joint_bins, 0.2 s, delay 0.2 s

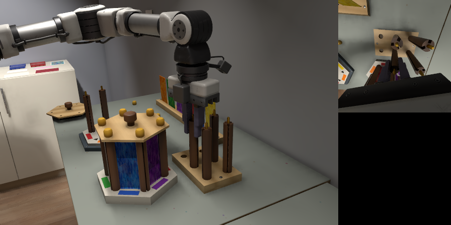R joints -18 97 93 85 82 88 88, 764 -237 117, 0 1 -100, 43 -90 -1, 20. Torso joints 624. Base. Camera 551 -798 388, 25 90 -35, 96 -29 -5

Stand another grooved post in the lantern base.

114 133 121 141 123 132 133 24 128 128 128 128
